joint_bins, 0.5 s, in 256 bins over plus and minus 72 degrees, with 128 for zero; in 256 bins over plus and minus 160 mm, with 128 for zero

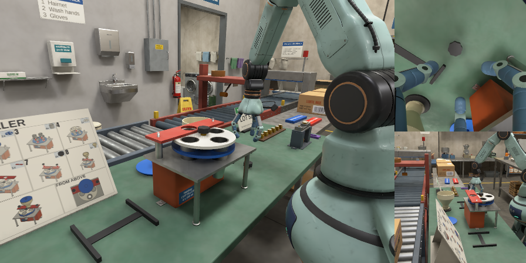R joints 47 26 118 8 34 -136, 286 -316 148, 0 1 -100, 13 99 1, 68, tips 0 -42 147, 36 21 147, -36 21 147. Torso joints 311. Base. Camera 101 548 426, 41 -86 -30, -90 -44 2

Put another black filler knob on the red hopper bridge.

129 146 127 132 112 110 124 128 128 128 128 128 128 128 128 128 128 128 128 128
